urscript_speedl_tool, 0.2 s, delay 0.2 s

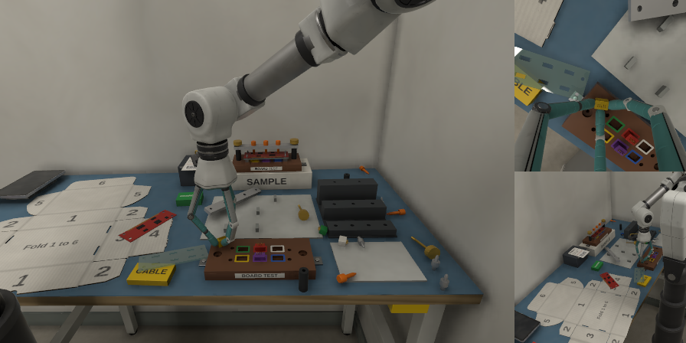R -93 399 525, 0 100 0, 99 0 15, 13, tips 0 -15 199, 12 13 199, -5 3 196. Base. Camera 435, -2 41 91, 100 4 0

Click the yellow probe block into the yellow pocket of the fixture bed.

speedl(in_tool([-0.023, 0.018, -0.049, -0.01, 0.02, 0.39]), a=5)
rq_move(255)
set_thumb([0.000, 0.000, 0.000])
set_index([0.002, -0.006, 0.000])
set_middle([-0.002, 0.005, 0.001])
set_base([0.000, 0.000, 0.00])
